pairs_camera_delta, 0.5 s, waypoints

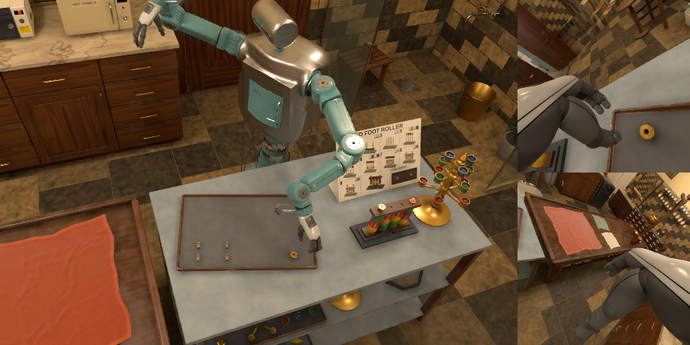R -427 -531 1720, -7 66 75, -64 54 -54, 96, tips 15 -12 123, 21 106 124, 4 106 125. L 179 267 1620, -7 66 75, -62 -61 49, 42, tips 15 -18 125, 24 -75 125, 6 -76 125. Base. Camera 2281, 7 -66 -75

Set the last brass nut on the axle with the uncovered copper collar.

R: position x=+0 y=+0 z=+0 | L: position x=-42 y=+36 z=+38 rotation rx=+0.7 ry=-9.7 rz=-11.0 grip=-1 index index_x=+0 index_y=+0 index_z=+0 middle middle_x=+0 middle_y=+0 middle_z=+0 | base forward=+0 left=+0 turn_left=+0.0
